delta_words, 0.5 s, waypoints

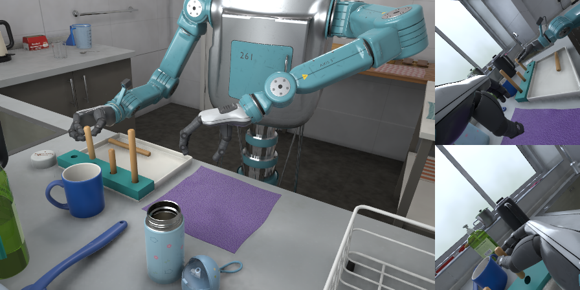R -306 361 765, 28 9 -96, -96 0 -28, 10, tips 16 33 124, 21 58 126, 4 58 125. L -21 363 691, -33 94 -5, 93 34 17, 60, tips 15 -9 125, 21 -85 125, 4 -84 125. Base. Camera 479, 2 45 89, 100 -4 0

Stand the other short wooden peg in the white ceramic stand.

R down 5 tipnear 1 close 10t501513496i500490497m501494497 L right 0 close 1t500500500i500500499m500501500
